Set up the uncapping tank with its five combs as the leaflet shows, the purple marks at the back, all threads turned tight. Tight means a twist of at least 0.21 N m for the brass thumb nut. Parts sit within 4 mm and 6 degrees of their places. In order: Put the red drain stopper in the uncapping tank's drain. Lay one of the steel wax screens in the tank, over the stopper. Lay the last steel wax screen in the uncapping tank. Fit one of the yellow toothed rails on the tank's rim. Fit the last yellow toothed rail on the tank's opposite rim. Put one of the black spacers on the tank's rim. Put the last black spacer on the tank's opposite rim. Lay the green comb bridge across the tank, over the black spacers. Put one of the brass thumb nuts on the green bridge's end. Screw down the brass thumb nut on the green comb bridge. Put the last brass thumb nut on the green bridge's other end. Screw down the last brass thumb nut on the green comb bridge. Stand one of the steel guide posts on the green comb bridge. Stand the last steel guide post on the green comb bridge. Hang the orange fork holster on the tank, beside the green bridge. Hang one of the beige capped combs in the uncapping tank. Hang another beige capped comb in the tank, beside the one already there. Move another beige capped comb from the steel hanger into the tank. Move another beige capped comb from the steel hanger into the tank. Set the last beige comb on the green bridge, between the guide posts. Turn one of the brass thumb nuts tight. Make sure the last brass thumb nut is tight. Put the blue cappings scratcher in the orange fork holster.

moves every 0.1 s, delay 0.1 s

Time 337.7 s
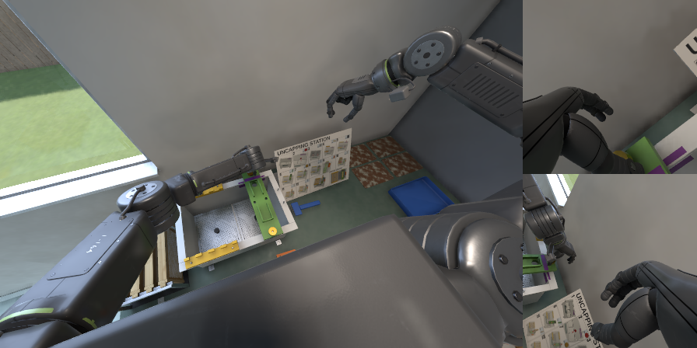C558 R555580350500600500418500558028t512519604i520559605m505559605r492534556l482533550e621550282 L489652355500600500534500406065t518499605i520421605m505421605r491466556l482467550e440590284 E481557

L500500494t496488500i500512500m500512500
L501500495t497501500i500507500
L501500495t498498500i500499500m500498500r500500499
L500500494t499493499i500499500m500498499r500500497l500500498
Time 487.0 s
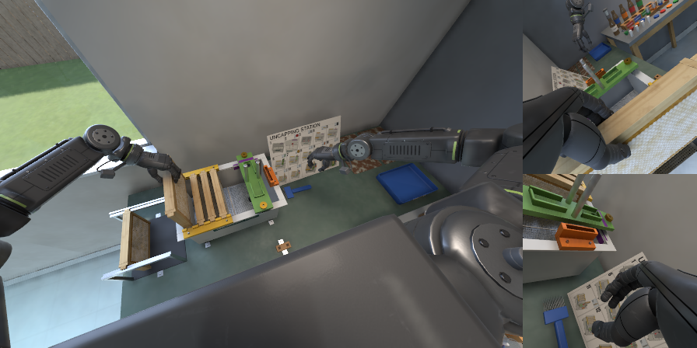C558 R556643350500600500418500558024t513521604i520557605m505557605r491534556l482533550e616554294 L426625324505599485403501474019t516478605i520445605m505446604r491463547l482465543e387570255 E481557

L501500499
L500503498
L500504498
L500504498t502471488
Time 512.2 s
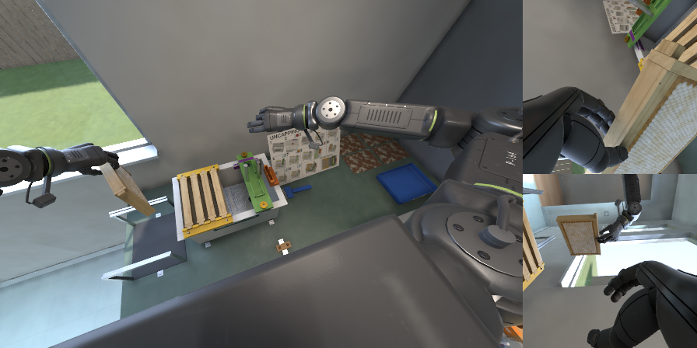C558 R497591350442561555419467452044t513511604i520568605m505567605r491534556l482533550e606560307 L394599324468591526432498427021t513479604i520445605m505445606r491465547l482465542e376563226 E481557

R461490489516485505500e474519520 L530457540501483501500
R460493487516485505500e472522519 L530458538501484501500
R460496486516485506500e469524518 L527462534501485500500
R459499485515484506500 L524466530500487500500e516484545
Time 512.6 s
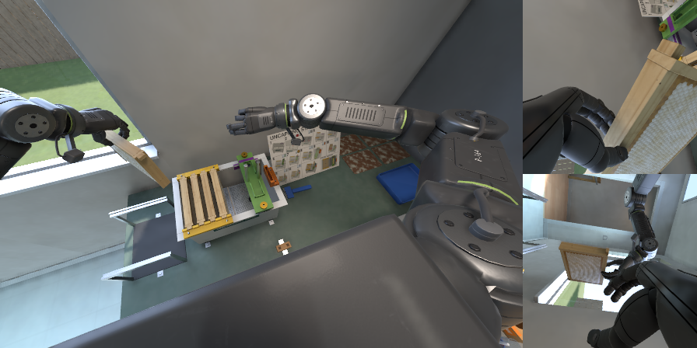C558 R482588347429546553432474432044t513511604i520568605m505567605r491534556l482533550e596567314 L404585338462591520449497414021t513479604i520445605m505445606r491465547l482465542e381562246 E481557

R458501484515484506500 L520473524500490500500e514478536
R457502483516484505500 L516478518500492501500e511474527
R457502483516485505500 L511484511501495501500e507480516
R457502483516485505500 L506488506501496501500e505487510
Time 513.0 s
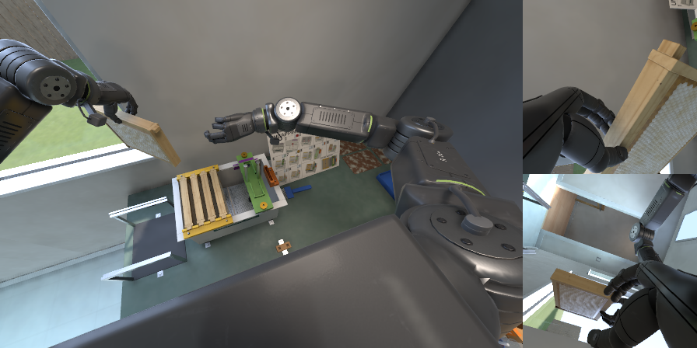C558 R466588341416531545449484415044t513511604i520568605m505567605r491534556l482533550e582575319 L410577347460591514460497408021t513479604i520445605m505445606r491465547l482465542e385554256 E481557

R456502484515485505500 Le504493507
R457502487514486504500e452523505
R464503493509491503500e458519503
R474503499
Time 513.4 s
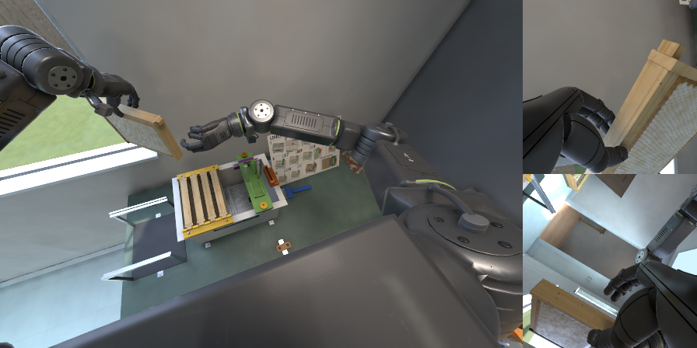C558 R450589336407519533466498406044t513511604i520568605m505567605r491534556l482533550e567583321 L411576349459590514462497407021t513479604i520445605m505445606r491465547l482465542e385553257 E481557

R486501501
R496500500501500500500 Li499513496r500499500
hold
hold
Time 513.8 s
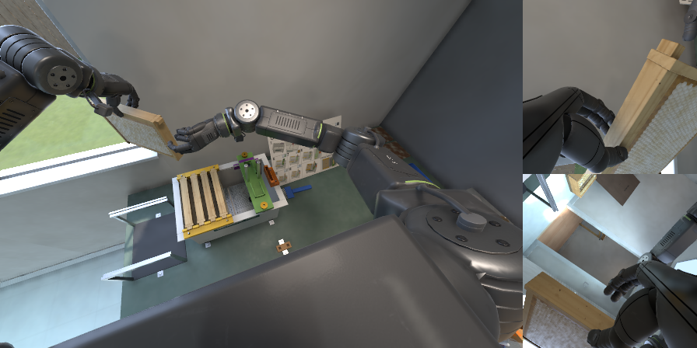C558 R444590337407518532468500405044t513511604i520568605m505567605r491534556l482533550e563584322 L411575349459590514462497407021t513479604i520445605m505445606r492464547l482465542e386552257 E481557

hold
R501499499
hold
L503496498
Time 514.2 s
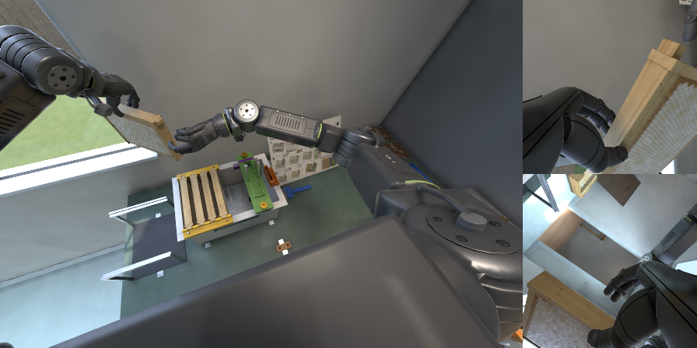C558 R444590337407518532468500405044t513511604i520568605m505567605r491534556l482533550e562584322 L411575349459590514462497407021t513479604i521445605m505445606r492464547l482465542e385552257 E481557

hold
L503496497
hold
hold
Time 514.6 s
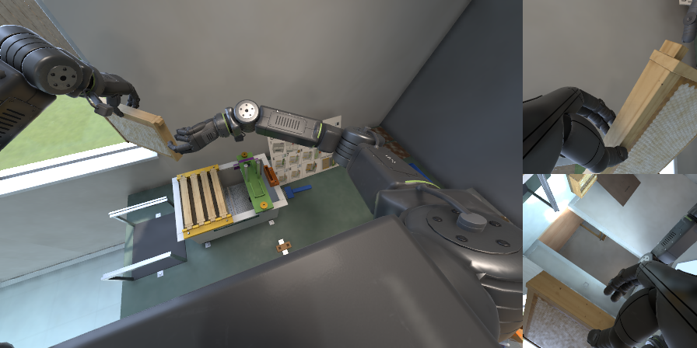C558 R444590337407518532468500405044t513511604i520568605m505567605r491534556l482533550e562584322 L411575348459590514462497407021t513479604i521445605m505445606r492464547l482465542e385552257 E481557

hold
R496499498499502500500
R490499498498504500500
R484500499498505500500
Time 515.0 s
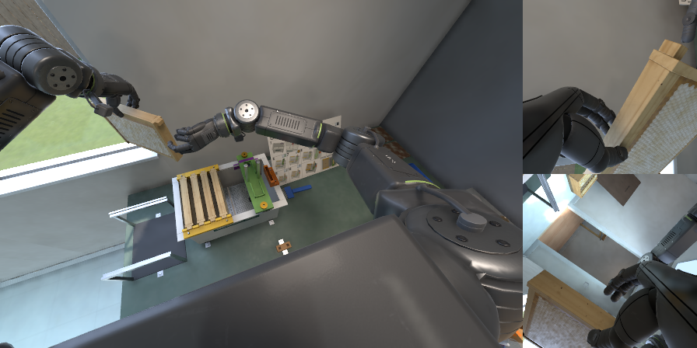C558 R443590337407518533467499406044t513511604i520568605m505567605r491534556l482533550e561583322 L411575348459590514462497407021t513479604i521445605m505445606r492464547l482465542e385552257 E481557

R481501500499504500500
R483501501
R486501502
hold
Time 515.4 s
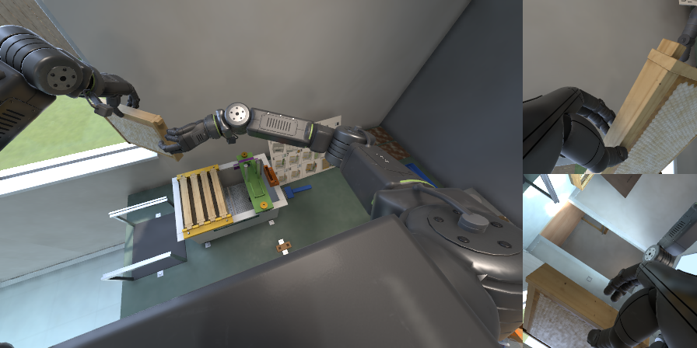C558 R437591338409519536463498407044t513511604i520568605m505567605r491534556l482533550e555584323 L411575348459590514462497407021t513479604i521445605m505445606r492464547l482465542e386552257 E481557

R498500500
hold
hold
Rt500503500i500497500m500498500
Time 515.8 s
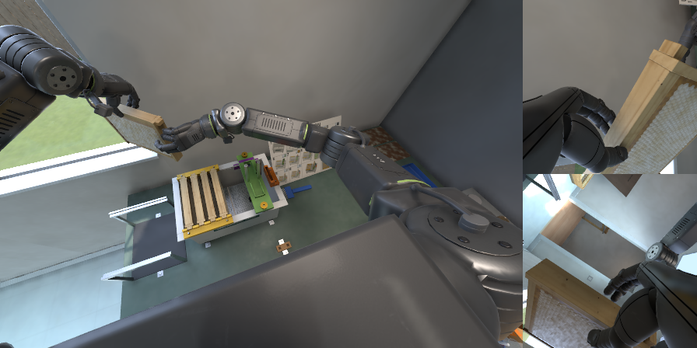C558 R435591338409519536463498407044t513511604i520568605m505567605r491534556l482533550e554584322 L411575348459590514462497407021t513479604i521445605m505445606r492464547l482465542e385552257 E481557

Rt500505500i500495500m500495500
Rt500505500
Rt500505500i500496500m500495500
Rt500504500i500496500m500496500
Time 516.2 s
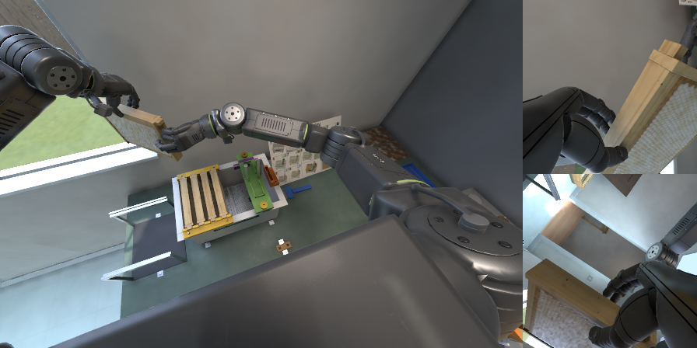C558 R435591338409519536463498407035t513516604i520563605m505563605r491534556l482533550e554584322 L411575348459590514462497407021t513479604i521445605m505445606r492464547l482465542e386552257 E481557

Rt500504500m500496500
Rt500503500i500497500m500496500
Rt500504500i500497500m500498500
Rt500499500i500497501m500501500
Rt500501500i500501501m500499500
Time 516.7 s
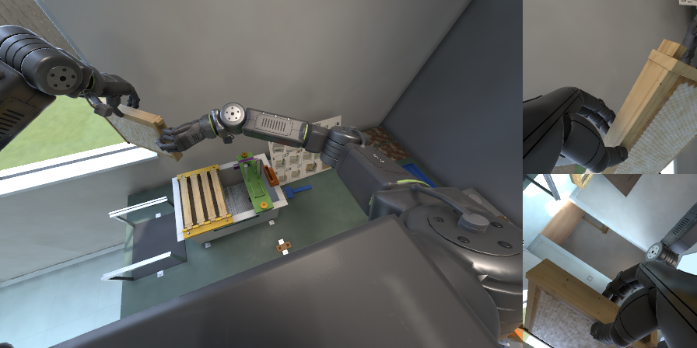C558 R435591338409519536463498407029t513518605i520559606m506560605r491534556l482533550e554584322 L411575348459590514462497407021t513479604i521445605m505445606r492464547l482465542e385552257 E481557

Rt500510498i500497499m500494498r500500499l500500499
Rt502521494i499492497m499490496r500500497l500500498
Rt502527490i499488496m499487495
Rt502526491l501500498
Ri499488497m500487495r500500498l501501498
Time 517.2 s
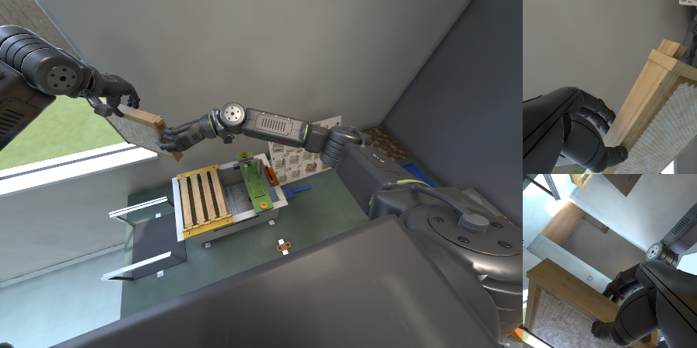C558 R435591338409518536463498407025t513521604i520558605m505558605r491534553l482533548e554584322 L411575348459590514462497407021t513479604i521445605m505445606r492464547l482465542e385552257 E481557

Rr500500498
Rr500500498l500500498
hold
Rr500500498l500500498
hold
R503498498 Lt502473489i497514495m500513494
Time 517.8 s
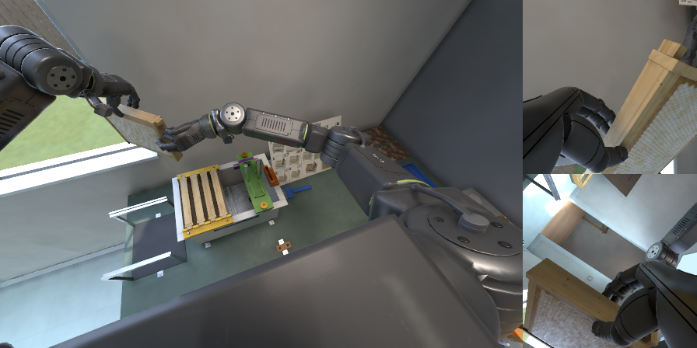C558 R435591338409519536463498407025t513521604i520558605m506558605r492534550l482534544e554584322 L411575348459590514462497407021t513479604i521445605m505445606r492464547l482465542e385552257 E481557

Rt503525491r500501498l500501499
R503498498500500500500
hold
hold
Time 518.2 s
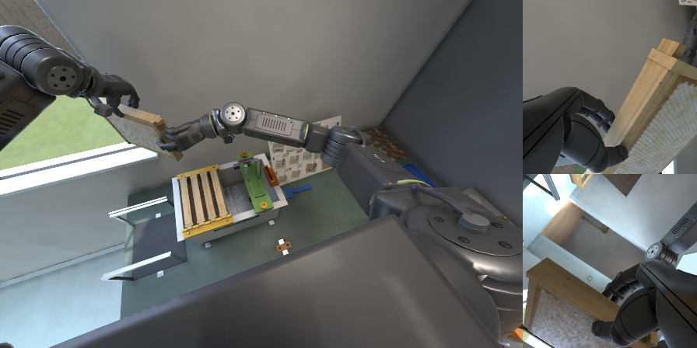C558 R435591338409519536463498407025t513521604i520558605m506558605r492535548l482535543e554584322 L411575348459590514462497407021t513478604i520444605m507444606r492464547l482465542e385552257 E481557

R505498495499500498500 L504498496499500498500e500497500
R508497491498500495500 L506499493498501495500e498495497
R513495486497501492500 L509502488497501492500e496493494
R516495482497501489500 L511504485496501489500e495496492
R519493478496501486500e516459513 L513506481495500486500
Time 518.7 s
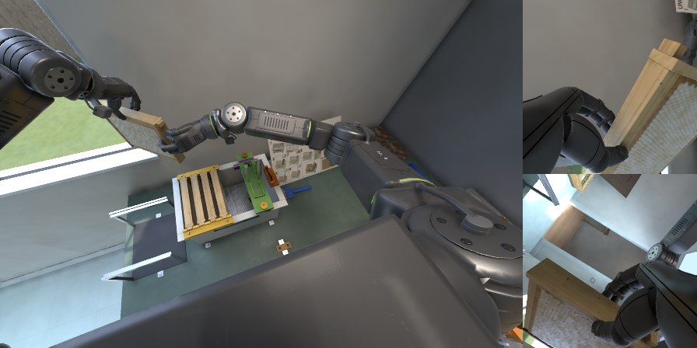C558 R438590335411526536462498408025t513521604i520558605m506558605r492535548l482535543e559577325 L413577346466593512461498408021t513478604i519444605m507444606r492464547l482465542e384551254 E481557

R521493475494500484500e513450513 L514509479494501484500
R522493474493501483500e511449510 L515511478494501483500
R521494474493501482500e507451507 L515513478493501482500
R520494475493501482500e504457504 L516514478493501482500
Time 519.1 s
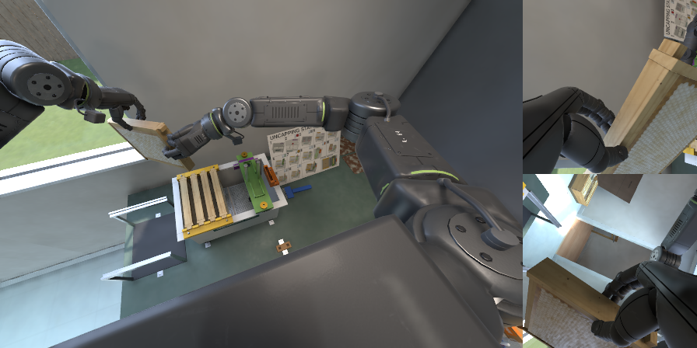C558 R445589327418545535460499408025t513521604i520558605m506558605r492535548l482535543e563559329 L419581339485599506460499408021t513478604i519444605m507444606r492464547l482465542e382553250 E481557

R520495475493501482500e501460502 L516515478493501482500e498507494
R519496476493501482500e499464501 L517516478493501482500e496516487
R518496476492501482500e496468500 L517517478492501482500e497519488
R518497477492501482500e495472499 L517518478492501482500e498520488
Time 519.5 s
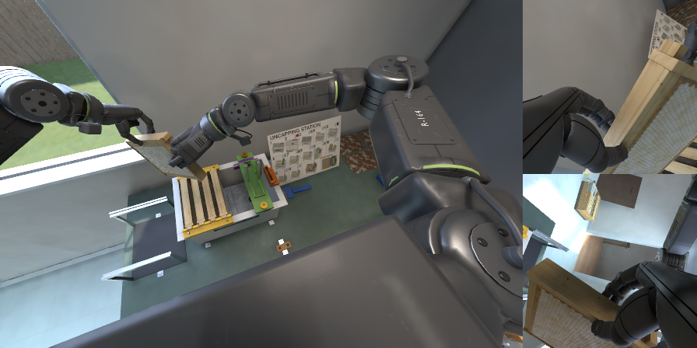C558 R452588319431565532459500409025t514521604i520558605m506558605r492535548l482535543e563544330 L425587332507600497458500409021t513478604i519444605m507444606r492464547l482465542e380558245 E481557

R517498477492501483500e494475498 L517519478492501483500
R516499478492501483500e491479498 L518520478492501483500
R515499478492501483500e492484499 L519521478492501483500
R515500478492501483500e490486499 L519521478492502482500
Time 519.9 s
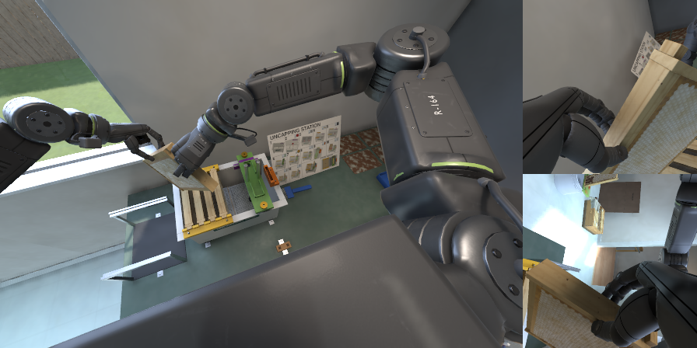C558 R458589311447581525457500409025t514521604i520558605m506558605r492535548l482535543e561536329 L432594324528595488457501410021t513478604i519444605m507444606r492464547l482465542e379564240 E481557

R515501478492501483500 L520522478492502482500
R514502479492501483500 L521523477491501483500
R514503480492501483500 L521525477491501483500
R514504481491501483500 L522525477491501483500
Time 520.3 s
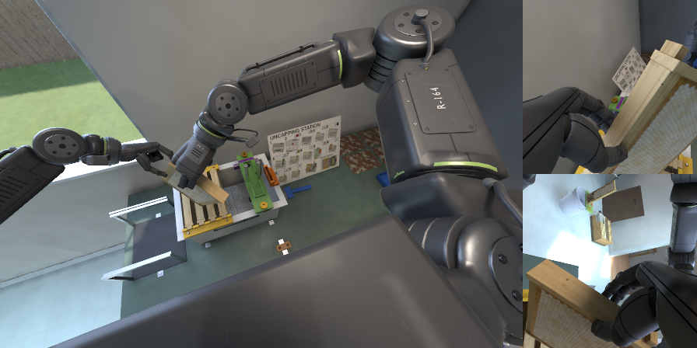C558 R463591304466592517456501410025t514521604i520558605m506558605r492535548l482535543e557532329 L439603316547586478456501410021t513478604i519445605m507444606r492464547l482465542e379570236 E481557

R513505481491501483500 L523526477491502483500
R513506481491502483500 L524526476491502483500
R513507481491502484500e486499500 L525526476491502483500
R512507483492501485500e487499500 L523524478492501485500
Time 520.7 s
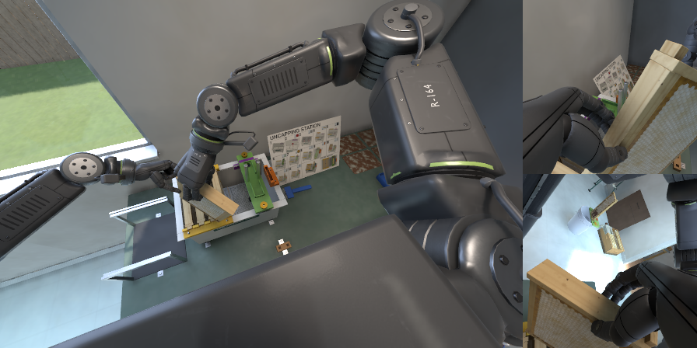C558 R468594297487599507455501411025t514521604i520558605m506558605r492535548l482535543e552531329 L447612308563571468454501411021t513478604i519444605m507444606r492464547l482465542e381577232 E481557

R510506485493501487500e487500500 L521521481493501487500
R509505489495501490500 L517516485494501490500i499513496m498514495
R507503492496501493500 L513512488495501493500
R505501495 L508506493497500496500
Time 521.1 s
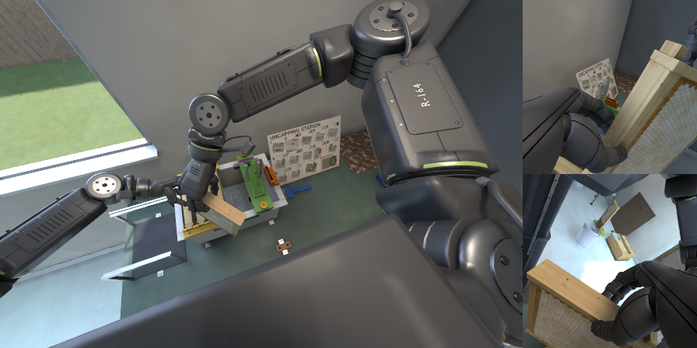C558 R472597292502600499454500411025t514521604i520558605m506558605r492535548l482535543e549531329 L455619302573557462453500412021t512478604i520444605m506444606r492464547l482465542e383582231 E481557

hold
hold
R501497499500500500500
hold
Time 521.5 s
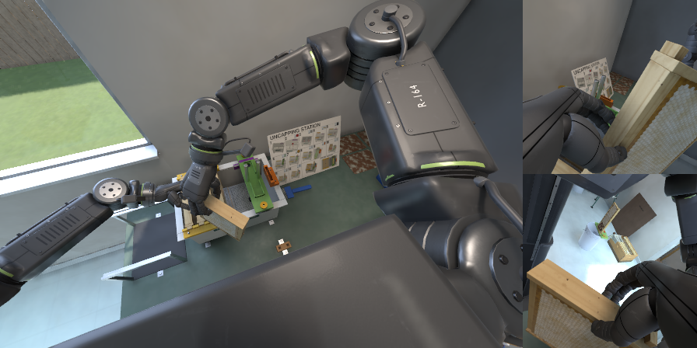C558 R472597292504600498453500412025t514521604i520558605m506558605r492535548l482535543e548532329 L456620301574555461454500411021t512478604i520444605m505444606r492464547l482465542e383583230 E481557

L501498499
hold
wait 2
L502500499t503477492i499512497m499513495
Lt501490498i500505499m500505498
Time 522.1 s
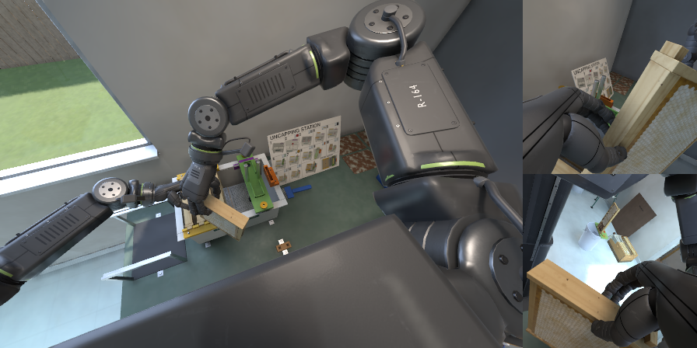C558 R472597292504600498453500412025t514521604i520558605m506558605r492535548l482535543e548532329 L456620301574555461454500411021t512478604i520444605m505444606r492464547l482465542e383583230 E481557

Rt501525491r500501499 Lt500501500i500499500m501500500
Lt500501500m500499500
Lt500501500i500498500m500498500
Lt500501500i500498500m500498500
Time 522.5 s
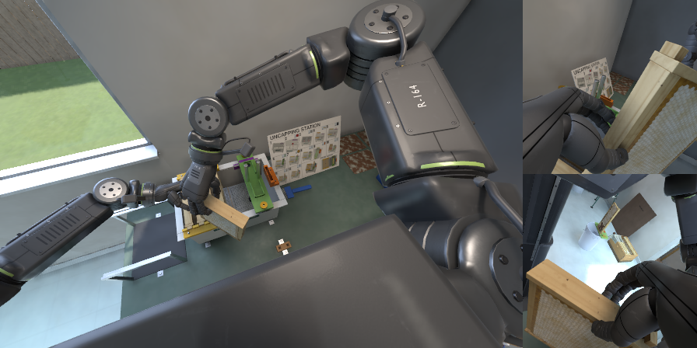C558 R472597292504600498453500412025t513521604i520558605m506558605r492536547l482535543e548532329 L456620301574555461454500411026t512481604i520443606m505442606r492464547l482465542e383583230 E481557

Lt500503500i500496500m500495500
Lt500508500i500491500m500491500r500500501l500501501
Lm500492499r500502505l500502504
Lt501504500i500495500r500501504l501503504
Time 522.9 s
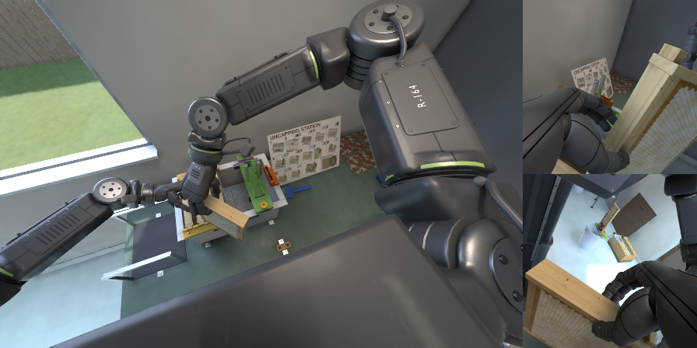C558 R472597292504600498453500412025t513521604i520558605m506558605r492536547l482535543e548532329 L456620301574555461453500411040t512487604i520435606m505434606r492464548l482466544e383583230 E481557

Lm500499499r500502506l501501505
Lr500501504
Lr500501504
L497496501l500500502
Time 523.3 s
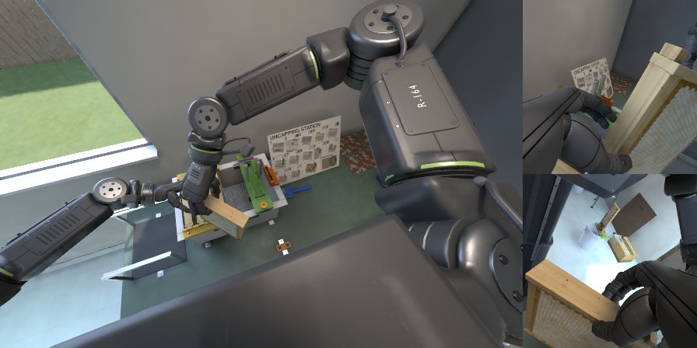C558 R472597292504600498453500412025t513521604i520558605m506558605r492536547l482535543e548532329 L456620301574555461453500411042t513488604i520433606m505433605r492466554l482467549e383583230 E481557

L491493504
L481490505501500502500
L473490505502500505500
R503497500 L465495500504498510500
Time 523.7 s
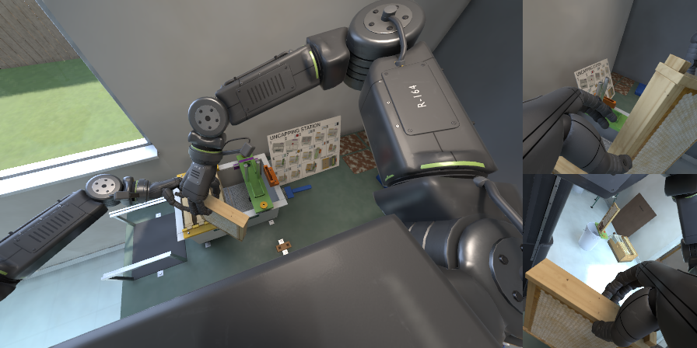C558 R472597292504600498453500412025t513521604i520558605m506558605r492536547l482535543e548532329 L449617303573557462454500411042t513488604i520433606m505433605r492467556l482467550e382581230 E481557

R504497500500502500500 L461502494506497514500
R508496502500504500500 L459507489507496518500
R512495504500507500500 L459509487508496519500
R517494508499510499500 L459509488508496519500
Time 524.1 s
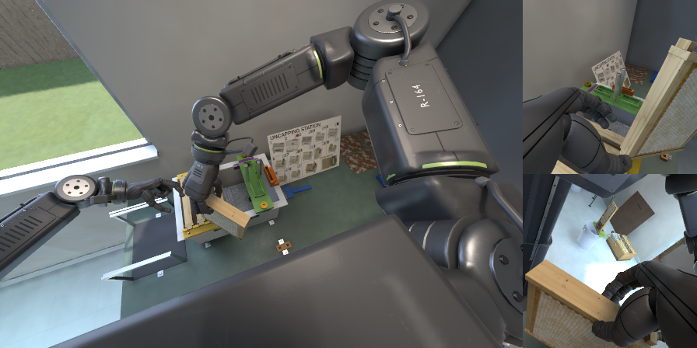C558 R474597293504600497450500414025t513521604i520558605m506558605r492536547l482535543e552531329 L434620300562573470458498409042t513488604i520433606m505433605r492467556l482467550e379574222 E481557

R522492512499512499500 L459510488508497519500
R526491515499515499500e535492494 L458510488507496519500
R529491517500518499500t503526490m499486495e540490491 L459510488507496520500
R532492518500520499500e544491488 L459510488507496520500
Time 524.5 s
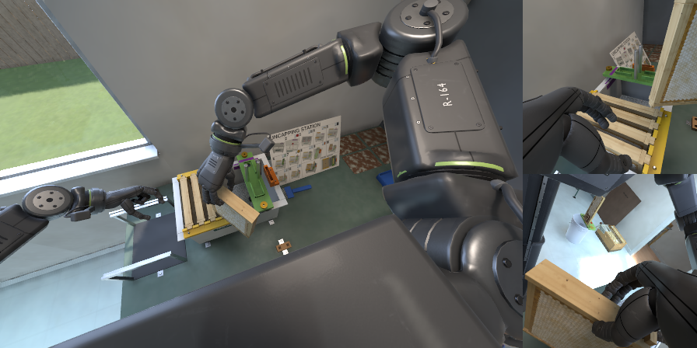C558 R482595298505600495435500424025t513521604i520558605m506558605r492536547l482535543e564529327 L418624297544587480463497407042t513488604i520433606m505433605r492467556l482467550e377567213 E481557

R533491519499521499500e546495486 L459510487508496520500
R534491520499521499500e546498484 L459510487508496519500
R534492520499521499500e544497481 L459511487508496519500
R533492519499520498500 L459511488507496519500
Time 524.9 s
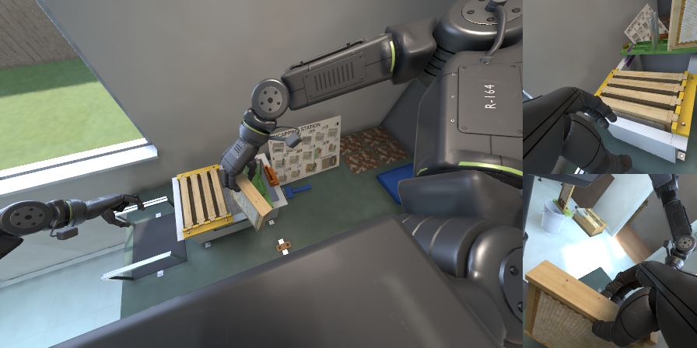C558 R494593306504600493417499444025t513521604i520558605m506558605r492536547l482535543e581528322 L402628293523597491468498405042t513488604i520433606m505433605r492467556l482467550e376560206 E481557

R530492518499519498500 L460511488507497519500
R524494517500516499500 L466508490506497516500
R518497516500512499500 L474507492505498512500
R510501513500507499500 L485504495503498507500
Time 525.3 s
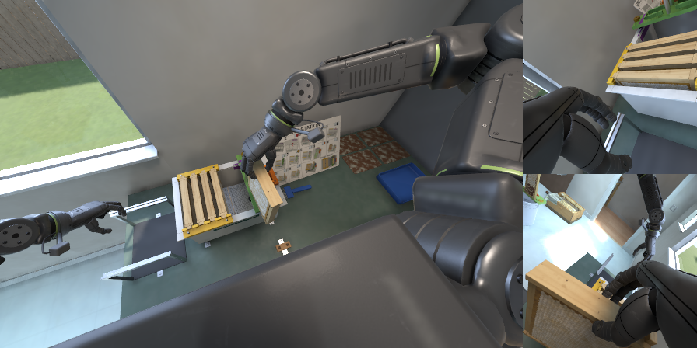C558 R503592312503600491407500462025t513521604i520558605m506558605r492536547l482535543e592529316 L388632290503600499472500404042t513488604i520433606m505433605r492467556l482467550e377556202 E481557

R503503511
R499502507
R498500505 L500500498500500501500
L501499498
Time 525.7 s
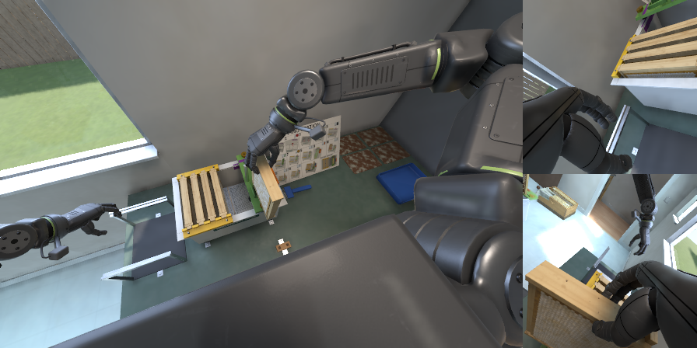C558 R503593316504600491406501465025t513521604i520558605m506558605r492536547l482535543e592530316 L386633289500600500473500404042t513488604i520433606m505433605r492467556l482467550e377556201 E481557

hold
hold
hold
Rt504525491
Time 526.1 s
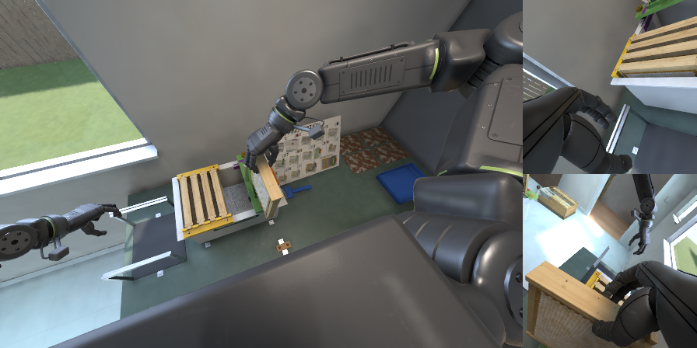C558 R503593316504600491406501465025t513521604i520558605m506558605r492536547l482535543e592530316 L386632289500600500473500404042t513488604i520433606m505433605r492467556l482467550e377555201 E481557

hold
hold
hold
R500498499
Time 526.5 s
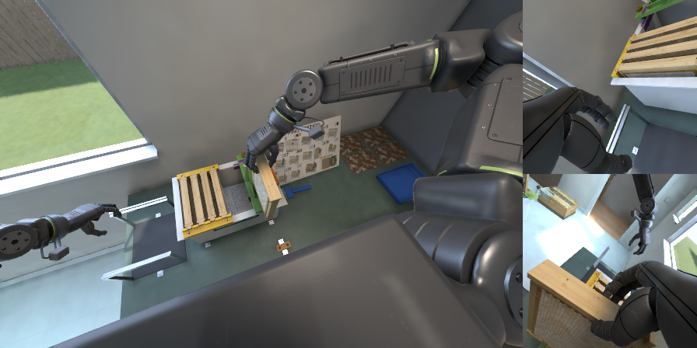C558 R503594316504600491406501465025t514521604i520558605m506558605r492536547l482535543e592530316 L387633289500600500473500404042t513488604i520433606m505433605r492467556l482467550e377556201 E481557

hold
hold
hold
hold
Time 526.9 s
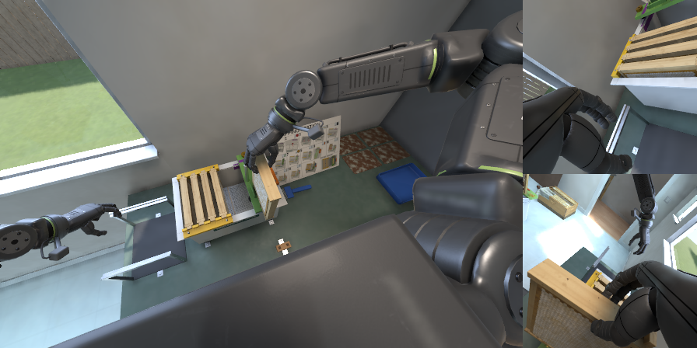C558 R503594316504600491406501465025t514521604i520558605m506558605r492536547l482535543e592530316 L387633289500600500473500404042t513488604i520433606m505433605r492467556l482467550e377556201 E481557

R501497500
R500497501
R500497502
R499497503
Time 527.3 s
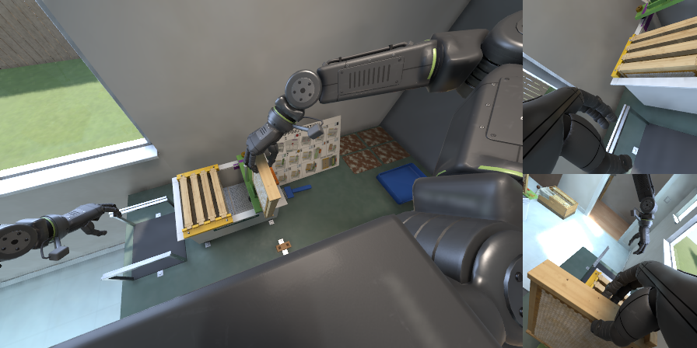C558 R503594317504600491406501465025t514521604i520558605m506558605r492536547l482535543e591530316 L387633289500600500473500404042t513488604i520433606m505433605r492467556l482467550e377556201 E481557

R499498504500501500500
R498498505t501526490
R498498506e494498503
R498497507e494498503
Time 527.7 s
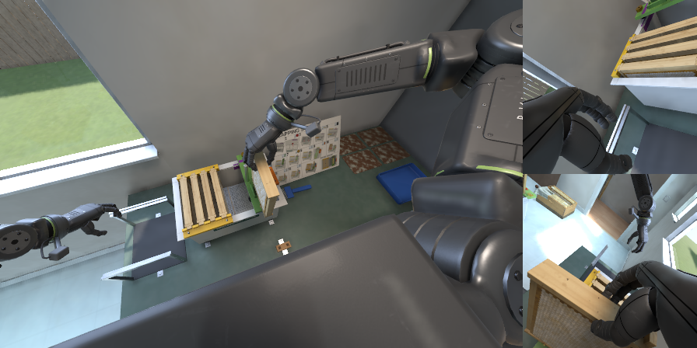C558 R502594319504600491406501466025t513521604i520558605m506558605r492536547l482535543e590530317 L387633289500600500473500404042t513488604i520433606m505433605r492467556l482467550e377556201 E481557

R498497508e494498503
R497497509e494500504
R496497511e493501505
R496497513e492501505
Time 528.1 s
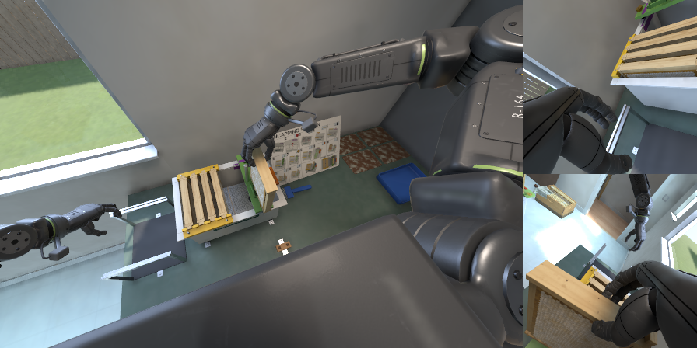C558 R500594323504600491406501465025t513521604i520558605m506558605r492536547l482535543e588530318 L387633289500600500473500404042t513488604i520433606m505433605r492467556l482467550e377556201 E481557

R496497515e492501505
R494497518e490501506
R493497520e488502507
R493497521e486502508
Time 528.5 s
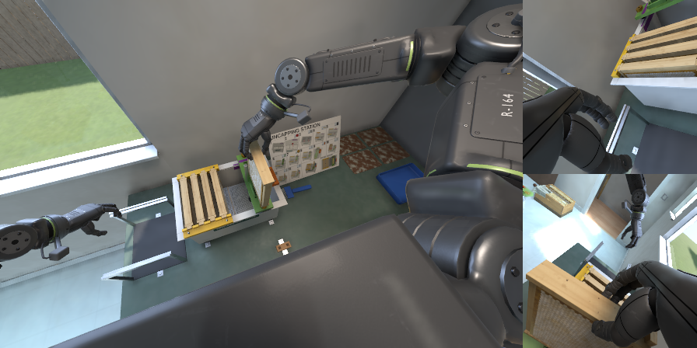C558 R498594329504599491406501465025t513521604i520558605m506558605r492536547l482535543e585531321 L387633289500600500473500404042t513488604i520433606m505433605r492467556l482467550e377556201 E481557

R493497521e486504508
R494497520e487503507
R494498519e486503507
R495499516e488503506
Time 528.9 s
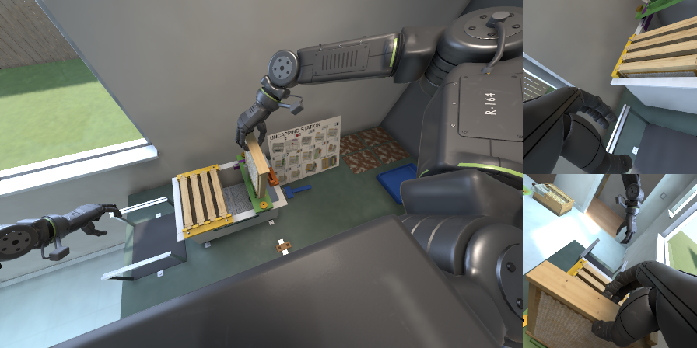C558 R495594337504599491406501466025t513521604i520558605m506558605r492536547l482535543e580532323 L387633289500600500473500404042t513488604i520433606m505433605r492467556l482467550e377556201 E481557

R496500513e489502505
R498500509
R499500506
R500498503
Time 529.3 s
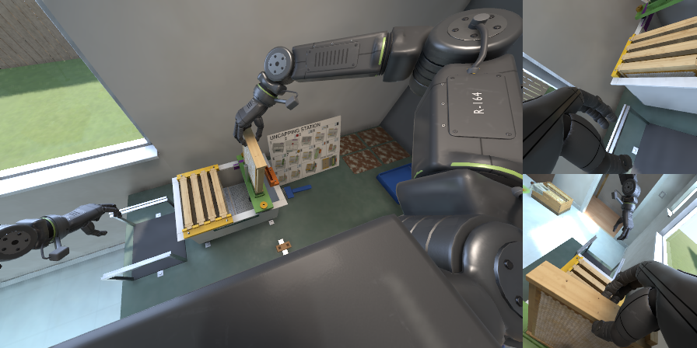C558 R494596341504599491406501465025t513521604i520558605m506558605r492536547l482535543e578533324 L387633289500600500473500404042t513488604i520433606m505433605r492467556l482467550e377555201 E481557

R500498502
hold
hold
hold
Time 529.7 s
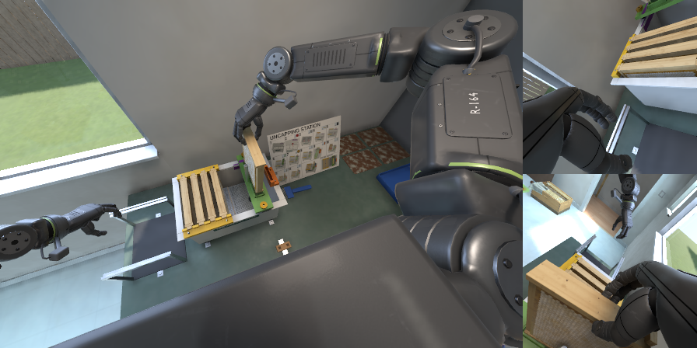C558 R493596342504600491406501466025t513521604i520558605m506558605r492536547l482535543e577533325 L387633289500600500473500404042t513488604i520433606m505433605r492467556l482467550e377555201 E481557

hold
hold
hold
R500496498
